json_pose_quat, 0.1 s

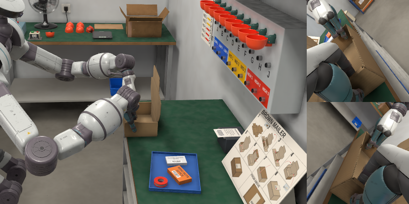R 718 -133 53, 26 7 -96, 3 100 8, 0, tips 21 39 153, 26 62 153, 8 56 79. L 734 95 41, 26 -5 -96, 3 100 -5, 0, tips 20 -47 151, 25 -70 153, 9 -56 78. Base. Camera 543 -1820 952, 14 90 -41, 99 -14 4
{"right": {"position": [0.718, -0.133, 0.053], "rotation": [0.133, 0.021, 0.990, 0.037], "gripper": 0.000, "thumb": [0.021, 0.039, 0.153], "index": [0.026, 0.062, 0.153], "middle": [0.008, 0.056, 0.079]}, "left": {"position": [0.734, 0.095, 0.041], "rotation": [0.131, 0.010, 0.991, -0.024], "gripper": 0.000, "thumb": [0.020, -0.047, 0.151], "index": [0.025, -0.070, 0.153], "middle": [0.009, -0.056, 0.078]}, "base": [0.000, 0.000, 0.000]}

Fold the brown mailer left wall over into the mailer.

{"right": {"position": [0.720, -0.132, 0.051], "rotation": [0.131, 0.020, 0.990, 0.037], "thumb": [0.026, 0.067, 0.143], "index": [0.030, 0.041, 0.142]}, "left": {"position": [0.735, 0.095, 0.018], "rotation": [0.124, 0.012, 0.992, -0.021], "thumb": [0.024, -0.068, 0.143], "index": [0.028, -0.049, 0.144], "middle": [0.009, -0.055, 0.079]}}
